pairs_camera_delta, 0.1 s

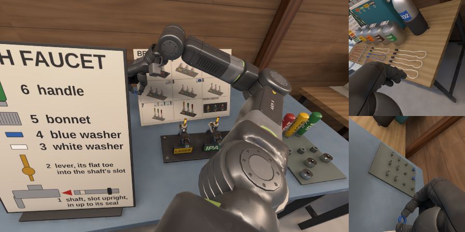R -139 -91 542, -15 61 78, -97 -24 0, 3, tips 15 34 125, 16 59 126, 7 45 62, -11 43 56, -22 41 51. L -412 230 -11, -8 74 67, 86 40 -33, 96, tips 15 12 123, 21 -106 124, 4 -106 125, -13 -107 122, -28 -104 102. Base. Head -59 39. Camera 468, 8 -74 -67

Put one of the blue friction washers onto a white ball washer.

R: position x=+50 y=+20 z=-27 rotation rx=+0.0 ry=-4.2 rz=-4.4 grip=-3 thumb thumb_x=+1 thumb_y=+12 thumb_z=-4 index index_x=+3 index_y=-13 index_z=-4 middle middle_x=+0 middle_y=+0 middle_z=+0 ring ring_x=+0 ring_y=+0 ring_z=+0 little little_x=+1 little_y=+0 little_z=+1 | L: position x=+0 y=+0 z=+0 | base forward=+0 left=+0 turn_left=+0.0
